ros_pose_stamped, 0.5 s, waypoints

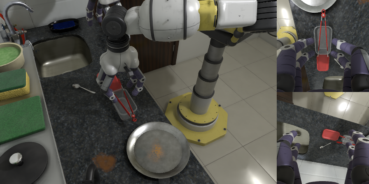R 715 -206 1108, 0 0 -100, -5 100 0, 202, tips 29 -117 235, 29 116 235, -29 116 235, -29 -116 235. L 834 68 964, 0 0 -100, 97 -23 0, 70, tips 29 48 235, 29 -48 235, -29 -48 235, -29 48 235. Camera 1198 647 1663, -43 -54 -72, -78 62 0
right_pose: {position: {x: 0.7146, y: -0.2057, z: 1.1080}, orientation: {x: 0.026, y: -1.000, z: 0.000, w: 0.000}}
right_gripper: {position: 0.2017}
right_thumb: {thumb_x: 0.0295, thumb_y: -0.1166, thumb_z: 0.2347}
right_index: {index_x: 0.0295, index_y: 0.1164, index_z: 0.2347}
right_middle: {middle_x: -0.0295, middle_y: 0.1164, middle_z: 0.2347}
right_ring: {ring_x: -0.0295, ring_y: -0.1163, ring_z: 0.2347}
left_pose: {position: {x: 0.8338, y: 0.0676, z: 0.9636}, orientation: {x: -0.784, y: -0.621, z: 0.000, w: 0.000}}
left_gripper: {position: 0.0703}
left_thumb: {thumb_x: 0.0295, thumb_y: 0.0481, thumb_z: 0.2348}
left_index: {index_x: 0.0295, index_y: -0.0477, index_z: 0.2347}
left_middle: {middle_x: -0.0295, middle_y: -0.0477, middle_z: 0.2347}
left_ring: {ring_x: -0.0295, ring_y: 0.0481, ring_z: 0.2348}

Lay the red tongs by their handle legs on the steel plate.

right_pose: {position: {x: 0.7148, y: -0.2056, z: 1.1079}, orientation: {x: 0.026, y: -1.000, z: 0.000, w: 0.000}}
left_pose: {position: {x: 0.8336, y: 0.0683, z: 0.9308}, orientation: {x: -0.784, y: -0.621, z: 0.001, w: 0.000}}
left_gripper: {position: 0.0541}
left_thumb: {thumb_x: 0.0295, thumb_y: 0.0388, thumb_z: 0.2334}
left_index: {index_x: 0.0295, index_y: -0.0372, index_z: 0.2334}
left_middle: {middle_x: -0.0295, middle_y: -0.0372, middle_z: 0.2334}
left_ring: {ring_x: -0.0295, ring_y: 0.0375, ring_z: 0.2335}
